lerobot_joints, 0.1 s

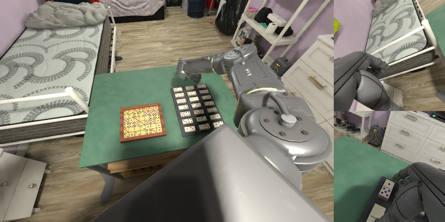R joints 73 53 -111 65 51 -72 157, 534 -539 823, 34 -17 -93, -44 -90 0, 61, tips 13 -11 103, 13 89 104, 5 37 63, -8 34 55, -18 33 50. L joints -55 89 75 125 80 -76 36, 433 364 1135, 0 0 -100, -100 0 0, 81, tips 13 10 103, 18 -89 104, 3 -90 105, -11 -90 102, -24 -88 86. Torso joints 759. Base. Head -35 57. Camera 111 -40 1416, 45 -31 -84, -57 -82 0
{"right_j1.pos": 73.0, "right_j2.pos": 52.9, "right_j3.pos": -110.5, "right_j4.pos": 64.6, "right_j5.pos": 51.5, "right_j6.pos": -71.6, "right_j7.pos": 156.7, "right_grip.pos": 75, "right_thumb_x.pos": 12.7, "right_thumb_y.pos": -10.6, "right_thumb_z.pos": 103.2, "right_index_x.pos": 12.6, "right_index_y.pos": 88.9, "right_index_z.pos": 103.8, "right_middle_x.pos": 5.0, "right_middle_y.pos": 36.8, "right_middle_z.pos": 62.7, "right_ring_x.pos": -8.5, "right_ring_y.pos": 34.0, "right_ring_z.pos": 55.5, "right_little_x.pos": -17.9, "right_little_y.pos": 32.6, "right_little_z.pos": 50.3, "left_j1.pos": -55.1, "left_j2.pos": 88.9, "left_j3.pos": 74.8, "left_j4.pos": 125.5, "left_j5.pos": 79.8, "left_j6.pos": -75.9, "left_j7.pos": 35.7, "left_grip.pos": 100, "left_thumb_x.pos": 12.7, "left_thumb_y.pos": 10.4, "left_thumb_z.pos": 103.3, "left_index_x.pos": 17.7, "left_index_y.pos": -89.1, "left_index_z.pos": 104.2, "left_middle_x.pos": 3.4, "left_middle_y.pos": -89.5, "left_middle_z.pos": 105.2, "left_ring_x.pos": -10.5, "left_ring_y.pos": -90.1, "left_ring_z.pos": 102.1, "left_little_x.pos": -23.7, "left_little_y.pos": -87.9, "left_little_z.pos": 85.7, "t1.pos": 758.8, "forward.pos": 0.0, "left.pos": 0.0, "turn_left.pos": 0.0, "pan.pos": -34.7, "tilt.pos": 56.9}

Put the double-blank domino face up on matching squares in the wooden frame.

{"right_j1.pos": 70.9, "right_j2.pos": 50.8, "right_j3.pos": -110.4, "right_j4.pos": 61.4, "right_j5.pos": 51.6, "right_j6.pos": -69.8, "right_j7.pos": 157.1, "right_grip.pos": 70, "right_thumb_x.pos": 12.7, "right_thumb_y.pos": -7.6, "right_thumb_z.pos": 104.2, "right_index_x.pos": 12.6, "right_index_y.pos": 81.9, "right_index_z.pos": 105.8, "right_middle_x.pos": 5.0, "right_middle_y.pos": 36.7, "right_middle_z.pos": 63.3, "right_ring_x.pos": -8.8, "right_ring_y.pos": 33.6, "right_ring_z.pos": 56.2, "right_little_x.pos": -17.3, "right_little_y.pos": 32.6, "right_little_z.pos": 50.6, "left_j1.pos": -55.1, "left_j2.pos": 89.0, "left_j3.pos": 74.8, "left_j4.pos": 125.5, "left_j5.pos": 79.8, "left_j6.pos": -75.9, "left_j7.pos": 35.7, "left_grip.pos": 100, "left_thumb_x.pos": 12.7, "left_thumb_y.pos": 10.4, "left_thumb_z.pos": 103.3, "left_index_x.pos": 17.7, "left_index_y.pos": -89.0, "left_index_z.pos": 104.2, "left_middle_x.pos": 3.4, "left_middle_y.pos": -89.5, "left_middle_z.pos": 105.2, "left_ring_x.pos": -10.5, "left_ring_y.pos": -90.1, "left_ring_z.pos": 102.1, "left_little_x.pos": -23.7, "left_little_y.pos": -87.9, "left_little_z.pos": 85.7, "t1.pos": 758.7, "forward.pos": 0.0, "left.pos": 0.1, "turn_left.pos": 0.0, "pan.pos": -34.7, "tilt.pos": 56.9}
